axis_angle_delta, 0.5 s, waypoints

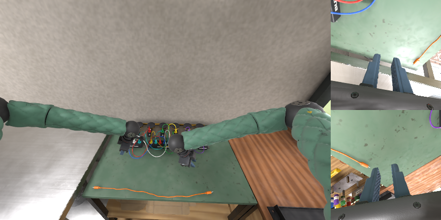R 563 -140 158, 7 -49 -87, 93 -29 23, 21. L 628 285 158, 0 41 -91, -100 -7 -3, 21. Base. Camera 154 4 815, 81 3 -58, 3 -100 0

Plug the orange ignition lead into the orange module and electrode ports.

right position: -7.5 -4.0 -4.7; rotation: -0.66 0.53 0.53 29.7
left position: -12.8 7.3 -4.8; rotation: 0.99 0.12 -0.09 23.6
base: 0.0 0.0 0.0
